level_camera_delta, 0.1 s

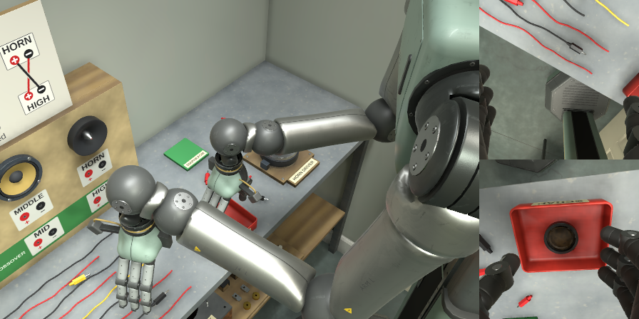R -13 894 700, 0 100 1, -68 1 -73, 81, tips 0 -49 145, 23 48 147, 0 49 147, -23 48 147. L -160 800 477, 0 100 0, 25 0 97, 126, tips 0 76 145, 23 -74 147, 0 -74 147, -23 -74 147. Base. Camera 1001, 1 72 69, 100 -1 0

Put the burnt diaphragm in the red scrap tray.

R518456484500500500509t500495500i500505500m500504500r500505500 L500500500500500500500 B500500500
